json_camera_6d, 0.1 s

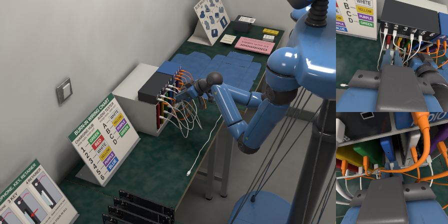R 40 -64 2154, -71 30 64, 42 -56 72, 11. L 54 -75 1948, -69 31 65, 41 -57 71, 11. Base. Camera 1395, -1 -79 -62
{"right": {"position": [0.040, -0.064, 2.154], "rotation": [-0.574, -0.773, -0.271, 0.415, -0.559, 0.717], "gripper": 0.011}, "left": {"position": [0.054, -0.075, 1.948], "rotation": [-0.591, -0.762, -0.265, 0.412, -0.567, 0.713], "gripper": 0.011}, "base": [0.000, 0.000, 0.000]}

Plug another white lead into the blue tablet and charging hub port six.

{"right": {"position": [0.031, -0.067, 2.157], "rotation": [-0.539, -0.787, -0.299, 0.415, -0.558, 0.719], "gripper": 0.000}, "left": {"position": [0.053, -0.075, 1.948], "rotation": [-0.592, -0.762, -0.264, 0.412, -0.567, 0.713], "gripper": 0.000}, "base": [0.000, 0.000, 0.000]}
